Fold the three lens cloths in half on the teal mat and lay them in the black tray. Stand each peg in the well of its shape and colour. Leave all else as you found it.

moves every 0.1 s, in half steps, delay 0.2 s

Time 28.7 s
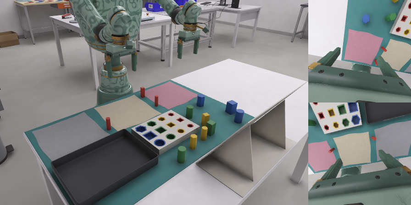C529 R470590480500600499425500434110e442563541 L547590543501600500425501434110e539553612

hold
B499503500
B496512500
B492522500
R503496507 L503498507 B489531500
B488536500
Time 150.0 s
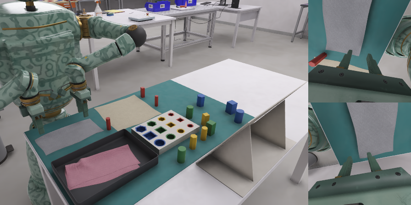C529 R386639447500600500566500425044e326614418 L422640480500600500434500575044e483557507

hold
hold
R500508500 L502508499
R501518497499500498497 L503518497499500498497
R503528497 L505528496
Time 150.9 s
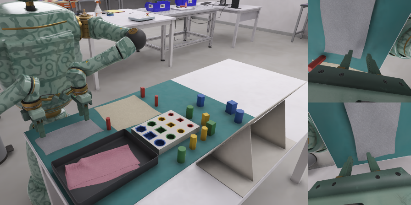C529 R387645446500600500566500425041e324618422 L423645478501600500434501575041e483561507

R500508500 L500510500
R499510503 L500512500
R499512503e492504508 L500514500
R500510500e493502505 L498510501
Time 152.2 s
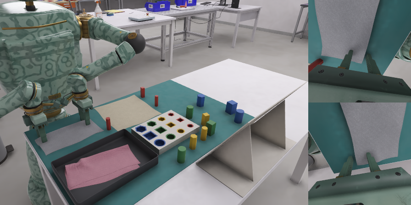C529 R387650446502600498566497425039e322620426 L424650478502600498434503575039e482565507

R492508508
R494508507503500503495 L496508506502500504496
R495508504
R497508503503500503495 L497506503503500503495
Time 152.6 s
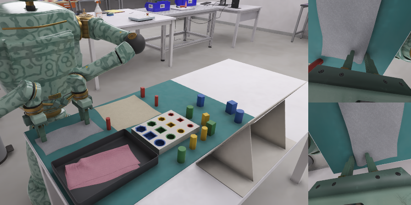C529 R387650446502600497566497425033e322620426 L424650478503600498434503575032e482565506

R498508501 L499506503
R498508501503500503495 L501506502503498501496
R500508500 L500506500
R500508500503500501495 L502506499501500502495
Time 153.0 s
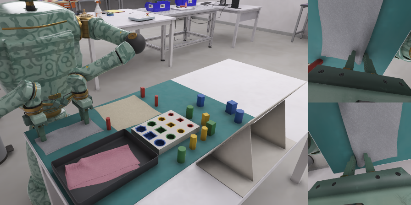C529 R387650446502600498566497425025e322620426 L424650478502600498434503575025e482565507

R501508497 L504506498
R503508497501500502494 L505506496501500502495
R503508497
R504508494501502502494 L507506495500500500494
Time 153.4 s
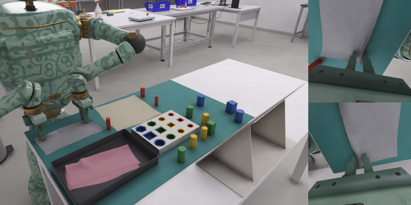C529 R387650446502600498566498425019e322620426 L424650478501600498434502575019e482565507

hold
R506508493500500500495 L508506492499500498496
R505508491 L508506492
R506508489499500498495 L508506492500500500494
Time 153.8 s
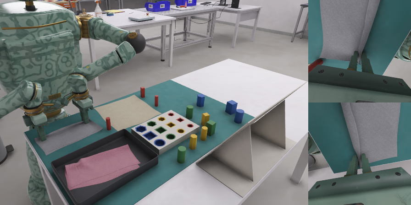C529 R387650446500600499566499425013e323620426 L424650478501600499434501575013e482565507

R507506490499500498495 L509506492500500500494
R505506491500500500500 L511506491
R505506491
hold
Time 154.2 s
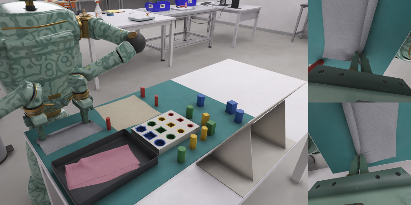C529 R388649445501600499566499425004e323620426 L424649477501600499434501575008e482565507

R504504494498500501490
hold
R499506498
L505508502499500498490
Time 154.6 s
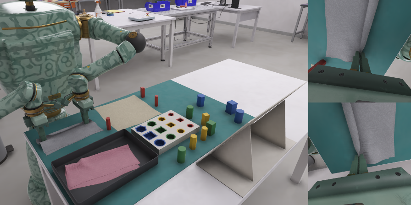C529 R389649444501600499566499425002e323620426 L425649476501600499434501575005e483564507

hold
hold
hold
hold
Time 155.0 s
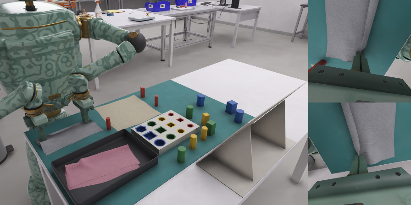C529 R389649444501600499566499425002e323620426 L425649476501600498434502575002e483564508

R502494495495502498500 L508498499498500496500e501502502
R505482491491502495500 L511484495495500493500e502490499
R511464484490500491500 L515466489491500489500e500472496
R515448480487500490500 L517448484488500488500
R520440476487500490500 L519440479488500488500
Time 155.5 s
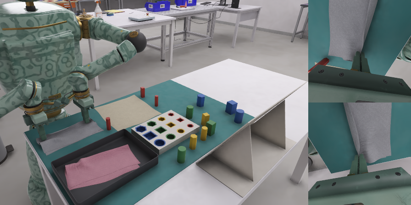C529 R390647443504600495566494425002e324619424 L426647475503600495434506575002e483564508

R525440472490500491500 L526440474492500491500
R527440466492500492500 L528442468492500492500
R529442466493500494500 L529442467493500494500
R529444466493500494500 L531444467495500493500
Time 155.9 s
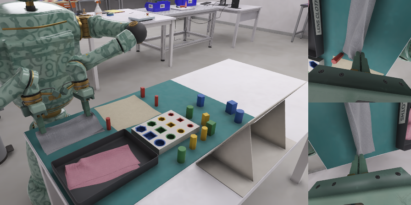C529 R395634437511599487565483426002e330613416 L431634470511599487435517574002e483554508

R530446465493500494500 L532446464495500493500
R533450461493500494500 L533450461493500494500
R538456457494500496500 L537456460493498494500
R541462454493500494500 L542462456493498494500
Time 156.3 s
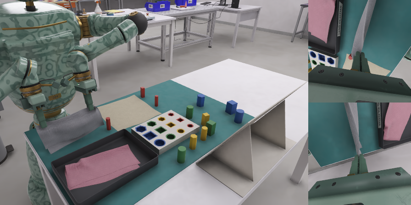C529 R401622430516597483564477427002e336604409 L438623462515597483436523573002e484544510

R542466451493500494500 L544466450493500494500
R542468451493500494500 L544468450495500493500
R544470450493500494500e524482494 L544470452495500493500
R546478451495500493500e523488498 L546478451493500494500
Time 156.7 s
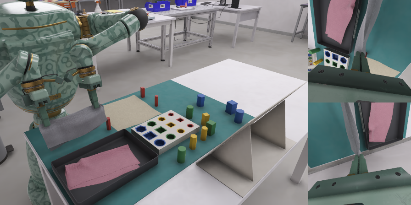C529 R410614420519596479563472428002e342598406 L447615452519596478436529572002e485540513

R549486452496500495500 L549486452
R551494451496500495500 L552494453496500495500
R553498453 L553498453
R553502453497500497500 L553500453497500497500
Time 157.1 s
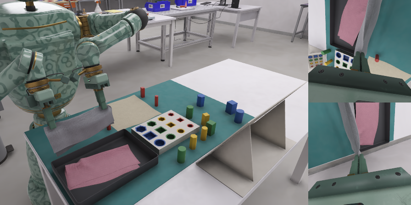C529 R420610409522595476562468429002e348596405 L457610442522595475437533571002e485540513

R553502453494500496500e543514527 L553502453497500497500
R553504451494500496500e547520536 L553504451496500495500
R551506451494500496500e552520543 L553504451494500496500
R550506450e555518546 L553504451494500496500
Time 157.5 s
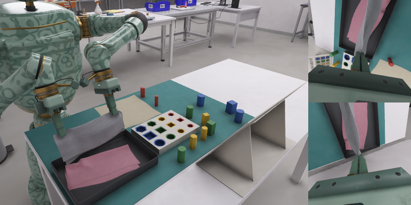C529 R432610399524594474562465430002e357597409 L468611431523594474438535570002e484544511

R552506449494500496500e558510547 L553504451496500495500
R552506449494500496500e556500543 L552504449496500495500
R550504450493502494500e558492542 L549502448494500496500
R550498450490502493500 L549500448493500494500
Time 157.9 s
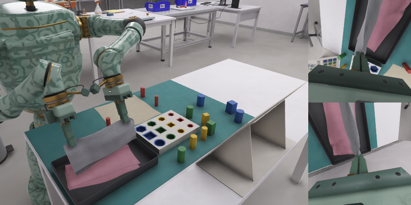C529 R443611388526593472561462431002e368599418 L480611421526592472439538569002e482549507

R549494448490500493500 L549494448492500491500
R547492447490500491500 L548490446489500490500
R547492447487500490500 L547492447489500490500
R542500451488500492500 L542500451490500491500
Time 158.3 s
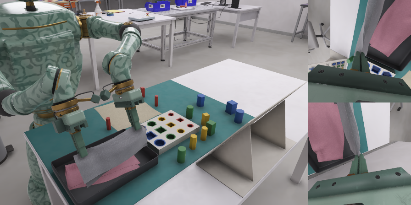C529 R454610377529590468559457432002e380595425 L490611409529590467440544567002e477553500

R536508458490500493500 L535508456490500491500
R527512471492500492500 L526512469
R516510482 L518512481496500495500
R508508492 L507508490
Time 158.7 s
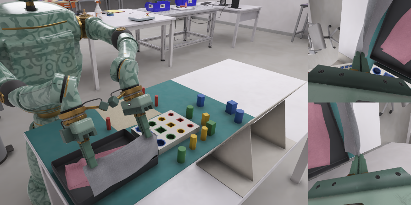C529 R463611367534586462557450435002e386586427 L499611400534586462443551564002e470557493

R501502497497500499500
L500498500499500498500
hold
hold
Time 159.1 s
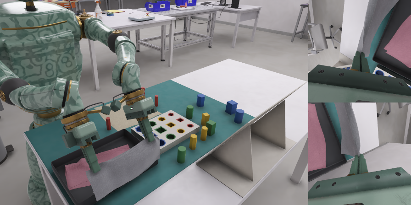C529 R464612365535585461556447436002e387585427 L501613398535585461443553564002e467559490

hold
hold
hold
hold
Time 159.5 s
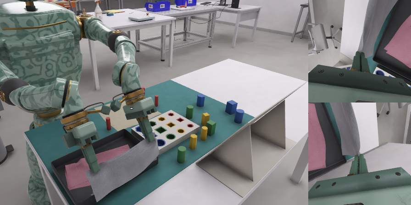C529 R464612365535585461556447436002e387585427 L501613398535585460444553563002e467559490

hold
hold
hold
hold
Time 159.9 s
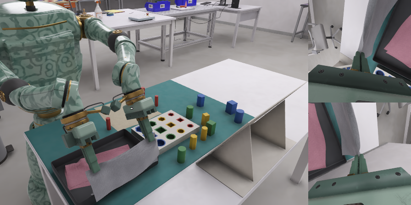C529 R464612365535585461556447436002e387585427 L501613398535585460444553563002e467559490

hold
R500488500e497490497 L499490503e498490501
R499470503e496466500 L499470503e487474501
R499454503e496444506 L497452503499500498500e475462498
R497446503e498434510 L497448503e467460495
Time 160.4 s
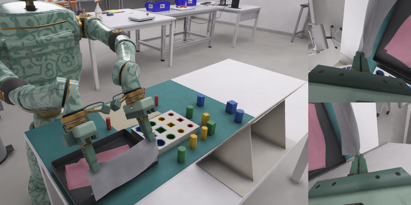C529 R464611365535585461556447436002e387584427 L501612398535585460444553563002e467559490

R499456503e497436508 L498458501e458466490
R500472500e497440508 L500472500e446474482
R499490498e498460505 L499490498e451488482
Re499488503 L498500501500500500500e473500488
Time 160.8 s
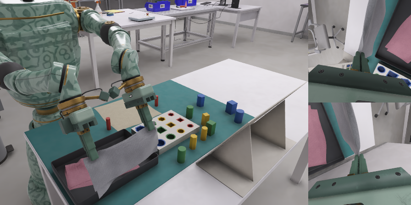C529 R464601366535585461556447436002e387571428 L501602398536585460444553563002e460550489

R500504500 Le494504496
hold
hold
hold
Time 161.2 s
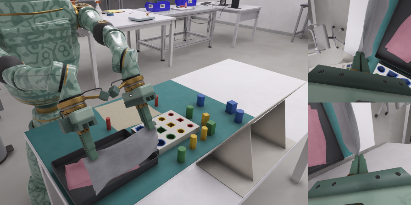C529 R464601365535585461556447436002e386566429 L501602398535585460444553564002e454549486

hold
hold
hold
hold
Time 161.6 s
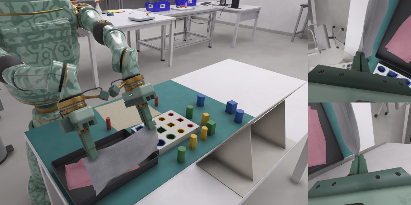C529 R464601365535585461556447436002e387566429 L501601398535585460444553564002e454549486

hold
hold
hold
hold
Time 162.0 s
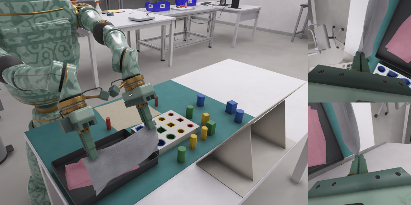C529 R464601365535585461556447436002e387566429 L501601398535585460444553564002e454549486

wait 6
R489498509501500502500 L491498508501500502500
R477496521 L478498520503500503500
R463496536503500503500 L464498538504500505500
R452496545507500506500 L451496548507500506500
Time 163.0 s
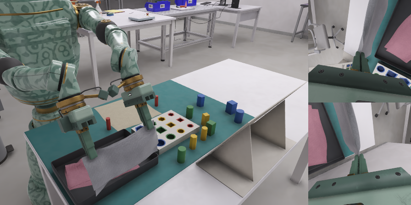C529 R463601367535585461557448436002e386567429 L499601399535585461444552564002e456549488

R445498553508500508500e463558496 L443496555508500508500e556472548
R440498557508500508500e462556499 L439498560508500509500e545470543
R439500560510500507500e465550505 L438498562510500509500
R439498560510502507500e462542497 L440498561510500507500
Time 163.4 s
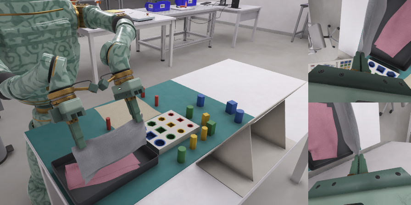C529 R453600376532588464558452435002e380581430 L489601408532588464442548565002e471545499

R438500558508502508500 L439502560507500506500
R438504558507500506500 L438504558507500506500
R440506557507500506500 L441504559506500504500
R440506557e437514466 L441504559506500504500
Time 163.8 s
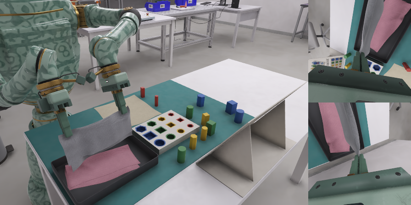C529 R438600390528591468560458432002e368593429 L475601422527591468439542568002e479539508

R440506557504500505500e434506459 L441506559506500504500
R438508558507498506500 L441506559506500504500
R441506559 L441506559
R441506559506500504500 L441506561505500502500
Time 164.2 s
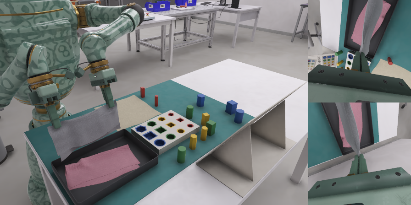C529 R427601401526592470561460431002e358596424 L463602433525592471439539569002e481536512

R441508561506500504500 L444508562506500504500
R443510560505500507500 L444510562506500504500
R443512560505500507500 L446512561506500504500
R444512562506500504500 L446512561
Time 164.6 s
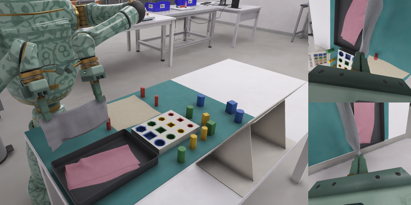C529 R415603413524593473562464430002e346595417 L451604445523594473438535570002e482533514

R444514562507500506500 L447516563506498504500
R446518561508500508500 L447520563507500506500
R447526558510500509500 L448526560510500509500
R449534557511500510500 L450532559513500510500
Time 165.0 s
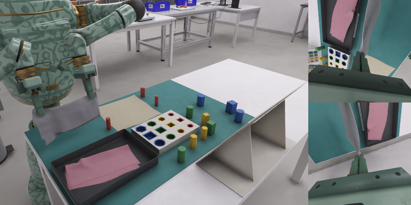C529 R403606426521595476563468429002e337591411 L440607458521595476437531571002e482531514

R452534554511500510500 L453534553513500510500
R457530547511500510500 L459532546510500509500
R468524536508502508500 L470524535508500508500
R478516525507500506500 L480514524506500504500
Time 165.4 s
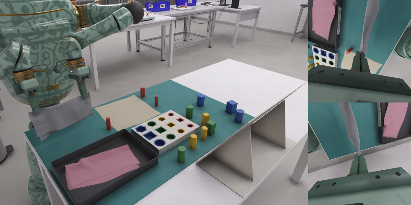C529 R393613438515597483565477427002e332592412 L429613470514598484435522573002e481533512

R488506512503500503500 L490506513
hold
R500500500
L501500502
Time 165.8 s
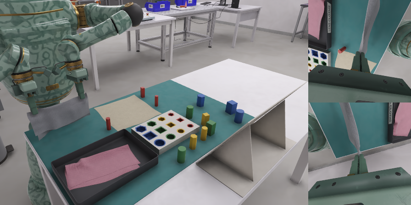C529 R389616442512598487565482426002e329594413 L426616474512598487435518574002e480536510

hold
hold
hold
hold
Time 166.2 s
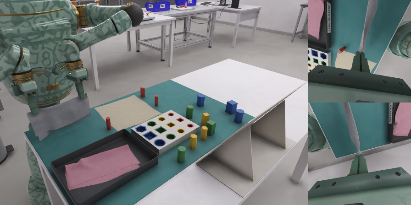C529 R389616442512598487565482426002e329594413 L426616474512598487435518574002e480536510

hold
hold
hold
hold
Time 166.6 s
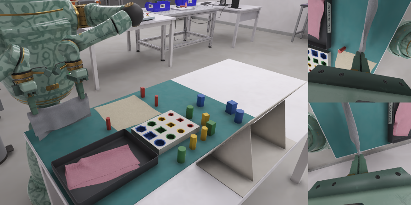C529 R389616442512598487565482426002e329594413 L426616474512598487435518574002e480536510

hold
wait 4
R500504500 L502504499501500502500
R503510497501500502500 L503512497
R506518493 L506520493
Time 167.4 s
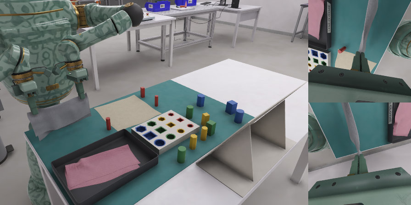C529 R389616442512598487565482426002e329594413 L426616474512598487435518574002e480536510

R507524490503500501500 L508524492503500501500
R509528490503500503500 L509526490503500503500
R511526486504500505500 L511526486504500505500
R513526485504500505500 L513526485506500504500
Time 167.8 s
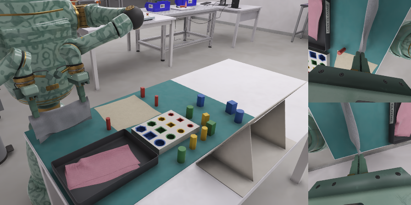C529 R390620440511599488565484426002e328597415 L427620473511599488435516574002e480539511

R513526485506500504500 L515526485507500506500
R512524484506500504500e502508510 L513524485505500507500
R512524484504500505500 L515522485504500505500
R515522485504500505500 L516522482504500505500
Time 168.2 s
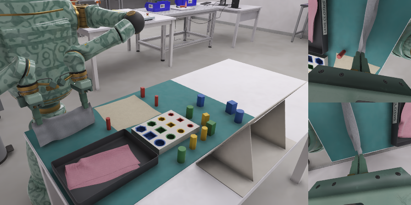C529 R393626437507599492566489425002e328601419 L430626470507599492434510575002e481544511

R514522483506500504500 L516524482507500506500
R516522482507500506500 L516522482507500506500
R516522482505500507500e516514517 L514522483506500504500
R516522482504500505500e516512517 L514522483504500505500
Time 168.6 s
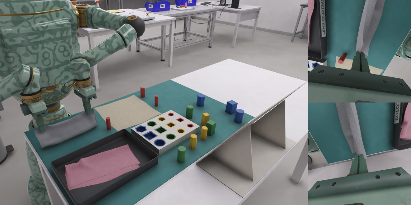C529 R396631434503600496566495425002e329603421 L433631466503600496434505575002e481549512

R514522483506500504500e514508511 L516520482505500507500
R514520483506500504500e518508512 L516520482507498506500
R516520482505500507500e522510515 L516520482507498506500
R516522482505500507500 L516522482504500505500
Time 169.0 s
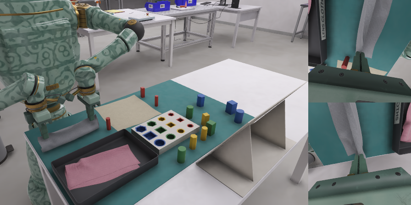C529 R400636430499600501566501425002e332605424 L436636462499600501434498575002e481553512

R516520482504500505500 L516520482504500505500
R516520482506500504500e522508516 L516520482506500504500
R516520482506500504500 L516520482504500505500
R514520483503500503500 L514520483504500505500
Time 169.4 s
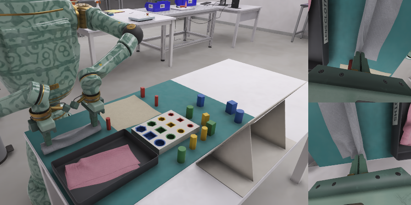C529 R404641425494600506566508425002e339607427 L440642457494600506434491574002e478558509

R512516484502500504500 L513516485504500505500
R510512489e518504512 L510512489
R506508493503500501500e513506514 L506508493
L503504497500500500500
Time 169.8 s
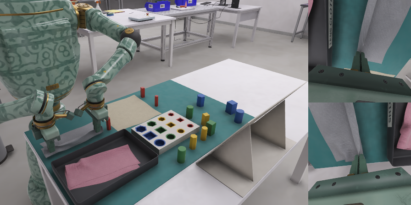C529 R407645422491599509566513426002e342607429 L443645454491599510434487574002e477561508

hold
hold
hold
R503500497498500501510 L502498499500500500510
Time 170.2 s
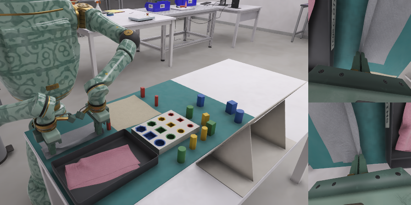C529 R408646421491599510566514426002e344608431 L444647453491599510434486574002e476562508

R506500493497500499514 L505498496499500498514
R509498492497500497500 L509498490498500496500
R510498489497500497511 L510498487497500497511
R512498488496500495500 L511498486494500496500
R512498488496500495510 L512498488494500496510
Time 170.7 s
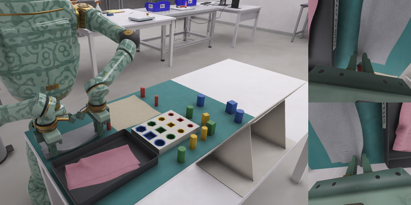C529 R409646420492599509566512426016e345608431 L445646452492599510434487574016e476562507

R510498487494500496500 L512498488496500495500
R510496487493500494500 L510496487496500495500
R508492492 L507492490494500496500
R502486499497500497500 L503486497494500496500
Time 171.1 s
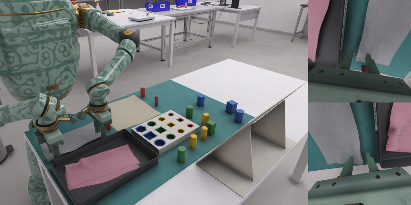C529 R411646417494600506566508425037e346608432 L448646449494600506434492575037e475562507

R497482503497500497500 L500482504
R494484507497500497500 L494484507498500496500
R494486507 L492486508
R492488508499500498500 L492486508497500499500
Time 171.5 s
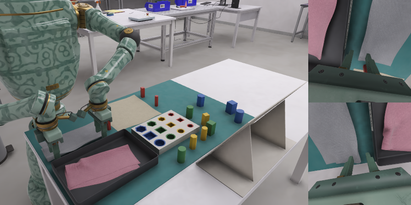C529 R412643416497600503566504425037e346608432 L449644448497600503434496575037e476560508

R493490505 L494490507
R495492504 L496494506
hold
hold
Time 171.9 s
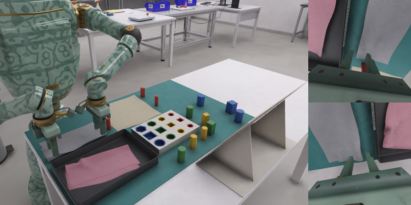C529 R411641417499600501566502425037e344607430 L447641450498600501434498575037e478558509

hold
R497512503498500501504 L496510502500500500504
R494524507498500501506 L495522504499500498506
R492526508 L493526505
